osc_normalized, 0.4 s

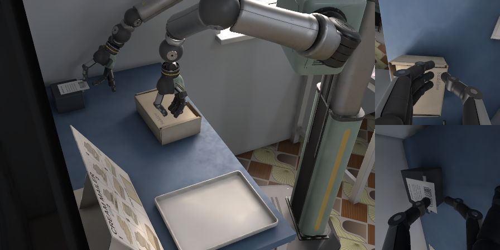R 830 -251 887, 59 22 -77, -72 -27 -64, 26, tips 0 -23 145, 23 102 129, 0 21 147, -23 102 129. L 518 62 950, 4 2 -100, 91 40 4, 13, tips 0 16 145, 23 -14 147, 0 -14 147, -23 -14 147. Base. Camera 548 1230 1820, -6 -78 -62, -100 7 1

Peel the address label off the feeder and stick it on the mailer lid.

[0.048, 0.023, -0.038, 0.000, 0.000, 0.000, 0.58, 0.000, 0.000, 0.000, 0.000, 0.000, 0.000, 0.000, 0.000, 0.000, 0.000, 0.000, 0.000, 0.000, 0.000, 0.000, 0.000, 0.000, 0.000, 0.80, 0.000, 0.000, 0.000, 0.000, 0.000, 0.000, 0.000, 0.000, 0.000, 0.000, 0.000, 0.000, 0.000, 0.000, 0.000]
